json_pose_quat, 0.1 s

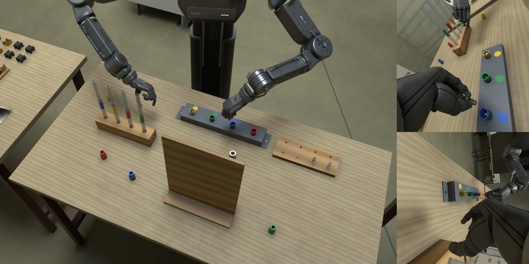R 420 -233 112, 53 12 -84, -22 98 0, 26, tips 13 13 104, 12 66 105, 6 37 62, -8 34 56, -18 33 50. L 451 105 122, 0 1 -100, -34 94 1, 3, tips 13 -31 104, 20 -46 105, 5 -48 105, -8 -35 50, -18 -34 45. Base. Camera 1362 63 1287, -57 -5 -82, -9 100 0
{"right": {"position": [0.420, -0.233, 0.112], "rotation": [0.283, -0.106, 0.953, 0.030], "gripper": 0.026, "thumb": [0.013, 0.013, 0.104], "index": [0.012, 0.066, 0.105], "middle": [0.006, 0.037, 0.062], "ring": [-0.008, 0.034, 0.056], "little": [-0.018, 0.033, 0.050]}, "left": {"position": [0.451, 0.105, 0.122], "rotation": [0.002, 0.173, -0.985, -0.003], "gripper": 0.003, "thumb": [0.013, -0.031, 0.104], "index": [0.020, -0.046, 0.105], "middle": [0.005, -0.048, 0.105], "ring": [-0.008, -0.035, 0.050], "little": [-0.018, -0.034, 0.045]}, "base": [0.000, 0.000, 0.000]}

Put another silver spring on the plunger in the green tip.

{"right": {"middle": [0.006, 0.037, 0.063]}, "left": {"position": [0.428, 0.050, 0.117], "rotation": [-0.001, 0.132, -0.991, -0.001], "gripper": 0.000, "thumb": [0.013, -0.035, 0.103], "index": [0.019, -0.043, 0.104], "middle": [0.006, -0.045, 0.104], "ring": [-0.009, -0.035, 0.051]}}
